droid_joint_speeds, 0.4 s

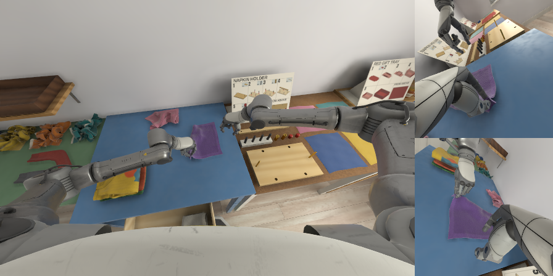R joints 61 55 -82 111 68 -35 3, 593 -115 911, 0 0 -100, 36 93 0, 27, tips 14 21 134, 16 81 136, 7 47 80, -11 44 71. L joints 27 46 -60 118 38 -50 10, 500 95 832, 2 -3 -100, -48 88 -4, 0, tips 17 -42 133, 17 -62 134, 7 -48 68, -11 -47 60. Torso joints 812. Base. Head 0 54. Camera 129 0 1500, 58 0 -81, 0 -100 0

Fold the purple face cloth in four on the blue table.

[0.02, -0.18, -0.15, -0.10, 0.38, 0.10, -0.69, 0.74, 0.000, 0.000, 0.000, 0.000, 0.000, 0.000, 0.000, 0.000, 0.000, 0.000, 0.000, 0.000, 0.03, 0.01, -0.03, -0.02, 0.07, 0.03, -0.08, 1.00, 0.000, 0.000, 0.000, 0.000, 0.000, 0.000, 0.000, 0.000, 0.000, 0.000, 0.000, 0.000, 0.000, 0.000, 0.000, 0.000, 0.00, 0.00]
